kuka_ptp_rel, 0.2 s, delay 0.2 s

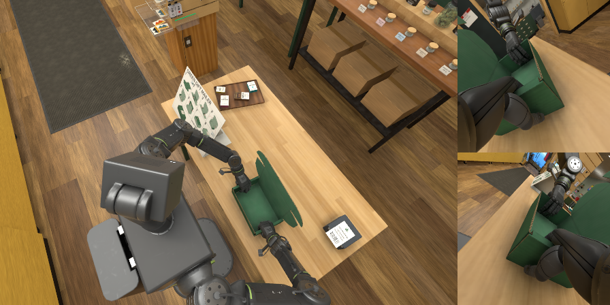R joints 66 36 -133 87 21 6 41, 368 -115 17, -5 8 -100, 26 96 6, 8, tips 12 25 104, 19 44 105, 4 47 105, -10 50 102, -23 67 92. L joints 37 39 -81 79 99 -36 -69, 390 113 18, -7 -7 -99, -11 99 -6, 8, tips 13 -23 104, 18 -42 105, 3 -46 104, -11 -49 101, -23 -52 92. Torso joints 912. Base. Camera 132 -170 1219, 23 38 -90, 86 -50 1

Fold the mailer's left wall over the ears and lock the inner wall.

R: GRIP(0.0)
L: PTP_REL {A1 -0.08, A2 0.06, A3 0.01, A4 0.04, A5 0.01, A6 0.04, A7 -0.07}
L: GRIP(0.0)
